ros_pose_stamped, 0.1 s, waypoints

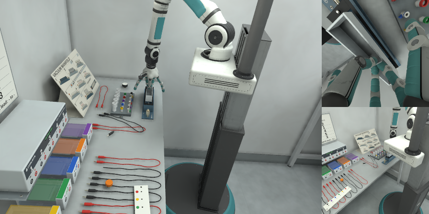R 416 -165 124, 3 -14 -99, 21 -97 14, 1, tips 0 -6 146, 89 -29 145, 6 8 148, -6 8 147, -89 -29 145. Base. Camera 143 1178 843, 12 -84 -53, -98 -19 9
pose: {position: {x: 0.4162, y: -0.1646, z: 0.1241}, orientation: {x: 0.992, y: 0.104, z: 0.008, w: 0.069}}
gripper: {position: 0.0014}
thumb: {thumb_x: 0.0000, thumb_y: -0.0061, thumb_z: 0.1455}
index: {index_x: 0.0893, index_y: -0.0287, index_z: 0.1452}
middle: {middle_x: 0.0060, middle_y: 0.0080, middle_z: 0.1476}
ring: {ring_x: -0.0062, ring_y: 0.0078, ring_z: 0.1474}
little: {little_x: -0.0888, little_y: -0.0293, little_z: 0.1449}
base: {forward: 0.0000, left: 0.0000, turn_left: 0.000}

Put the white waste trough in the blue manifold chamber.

pose: {position: {x: 0.4158, y: -0.1627, z: 0.1161}, orientation: {x: 0.991, y: 0.105, z: -0.002, w: 0.080}}
gripper: {position: 0.0000}
thumb: {thumb_x: 0.0000, thumb_y: 0.0037, thumb_z: 0.1396}
index: {index_x: 0.0892, index_y: -0.0286, index_z: 0.1453}
middle: {middle_x: -0.0008, middle_y: -0.0002, middle_z: 0.1416}
ring: {ring_x: 0.0014, ring_y: -0.0023, ring_z: 0.1400}
little: {little_x: -0.0888, little_y: -0.0294, little_z: 0.1449}
base: {forward: 0.0001, left: -0.0001, turn_left: 0.000}
